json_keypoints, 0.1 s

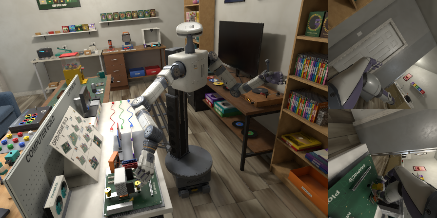R 448 -837 67, -25 -59 -77, 90 -44 4, 9, tips 15 31 124, 16 65 125, 7 45 63, -10 43 56, -22 42 51. L 621 32 352, -2 -98 17, -98 -1 -19, 96, tips 15 12 123, 21 -106 124, 4 -106 125, -13 -107 122, -28 -104 102. Base. Camera 1047 -1182 740, -68 60 -43, 69 72 -8
{"right": {"points": [478.1, -766.0, 159.0, 435.0, -830.7, 66.4, 460.9, -843.3, 67.7], "thumb": [15.2, 31.1, 123.8], "index": [15.7, 64.9, 125.1], "middle": [6.8, 45.0, 62.9], "ring": [-10.2, 43.5, 55.6], "little": [-21.9, 42.2, 50.7]}, "left": {"points": [623.8, 150.1, 331.5, 564.3, 31.2, 341.1, 678.2, 32.6, 363.3], "thumb": [15.0, 12.0, 123.1], "index": [21.1, -105.6, 124.2], "middle": [4.0, -106.2, 125.3], "ring": [-12.6, -106.9, 121.5], "little": [-28.1, -104.4, 102.2]}, "base": [0.0, 0.0, 0.000]}

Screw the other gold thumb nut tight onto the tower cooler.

{"right": {"points": [478.1, -765.8, 159.0, 434.6, -830.4, 66.4, 461.4, -843.5, 67.8], "thumb": [15.1, 29.0, 123.8], "index": [15.2, 66.9, 125.1], "ring": [-10.3, 43.7, 55.4], "little": [-21.5, 42.2, 50.7]}}
